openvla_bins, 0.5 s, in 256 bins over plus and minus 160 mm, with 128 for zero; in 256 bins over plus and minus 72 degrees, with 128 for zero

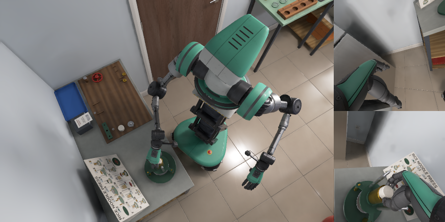R -55 299 1371, 5 38 92, -30 89 -35, 33, tips 15 23 124, 24 70 125, 6 71 125, -10 43 56, -22 42 51. L 500 412 1415, 6 37 93, 51 -81 29, 96, tips 15 12 123, 21 -101 126, 4 -106 126, -13 -107 122, -28 -104 102. Base. Camera 1609, -5 -39 -92

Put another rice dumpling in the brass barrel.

129 129 131 128 128 128 79 127 123 129 129 132 129 128 129 128 128 128 128 128 128 128 128 128 128 128 128 128 255 128 128 128 128 128 128 128 128 128 128 128 128 128 128 128 128 128 128
